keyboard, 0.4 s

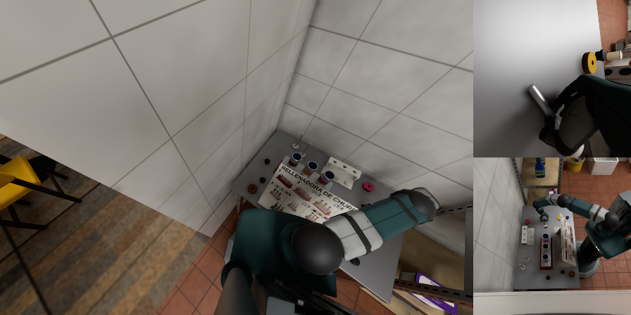R 692 926 193, -27 85 45, -41 32 -85, 1, tips 18 34 105, 19 57 107, 6 44 72. Base. Camera 931, 0 86 51, 100 0 0

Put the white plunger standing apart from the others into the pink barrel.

> r30 x1 thumb 0 -1 2 index -1 1 2 middle 0 0 -3
